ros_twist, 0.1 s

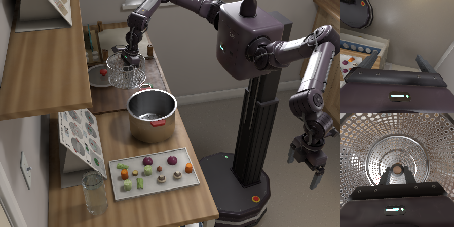R 556 -220 201, 24 4 -97, 16 -99 0, 37. L 226 695 319, 0 0 -100, 0 100 0, 110. Base. Camera 944 1296 1263, -29 -71 -64, -93 37 1

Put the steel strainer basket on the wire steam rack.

right_twist: {linear: {x: -0.057, y: 0.217, z: -0.008}, angular: {x: -0.01, y: 0.00, z: -0.06}}
right_gripper: {position: 0.000}
left_twist: {linear: {x: 0.000, y: 0.000, z: 0.000}, angular: {x: 0.00, y: 0.00, z: 0.00}}
left_gripper: {position: 0.110}
cmd_vel: {linear: {x: 0.000, y: 0.000}, angular: {z: 0.00}}
